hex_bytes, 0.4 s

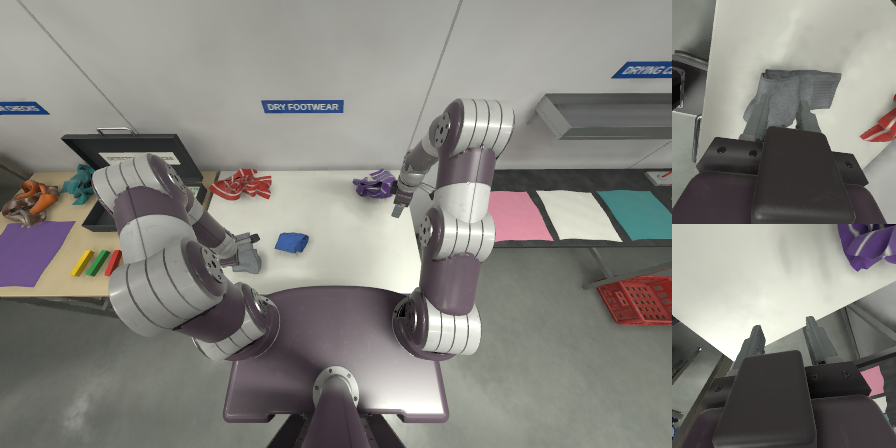R 227 677 462, 0 100 1, 35 -1 94, 60. L -360 749 297, -19 97 17, -22 -21 95, 40. Base. Head 0 60. Camera 1690, 0 87 50, 100 0 0

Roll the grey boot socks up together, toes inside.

8048018008008008005C47D2A0D84D96283883485C800800800800800
